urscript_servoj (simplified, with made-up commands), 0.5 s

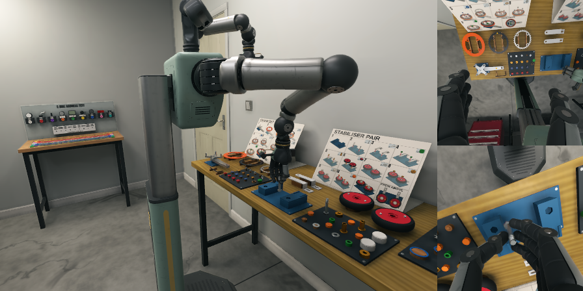R joints 92 48 -117 130 -65 -16 85, 360 -196 105, 1 6 -100, 11 99 6, 5, tips 0 -11 144, 23 8 145, 0 12 147, -23 8 145. L joints -19 146 51 110 -82 54 -120, 431 224 529, 0 0 -100, 0 -100 0, 126, tips 0 76 145, 23 -74 147, 0 -74 147, -23 -74 147. Torso joints 869. Base. Camera -208 -980 495, 34 91 -24, 93 -36 -3
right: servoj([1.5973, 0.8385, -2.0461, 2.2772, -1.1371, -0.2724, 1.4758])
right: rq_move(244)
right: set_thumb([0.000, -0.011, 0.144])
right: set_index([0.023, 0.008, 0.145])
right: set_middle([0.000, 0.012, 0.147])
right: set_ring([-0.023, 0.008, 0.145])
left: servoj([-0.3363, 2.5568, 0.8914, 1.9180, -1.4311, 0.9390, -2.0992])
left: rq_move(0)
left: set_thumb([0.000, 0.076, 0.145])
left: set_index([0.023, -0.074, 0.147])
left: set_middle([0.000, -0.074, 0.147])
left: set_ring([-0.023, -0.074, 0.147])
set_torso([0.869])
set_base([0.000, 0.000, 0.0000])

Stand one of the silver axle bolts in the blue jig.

right: servoj([1.5451, 0.5431, -1.9713, 2.2393, -1.1818, -0.2878, 1.8218])
right: rq_move(255)
right: set_thumb([0.000, -0.009, 0.144])
right: set_index([0.023, 0.009, 0.146])
right: set_middle([0.000, 0.008, 0.146])
right: set_ring([-0.023, 0.009, 0.146])
left: servoj([-0.3347, 2.5580, 0.8931, 1.9179, -1.4320, 0.9414, -2.0984])
set_base([0.000, 0.000, 0.0001])
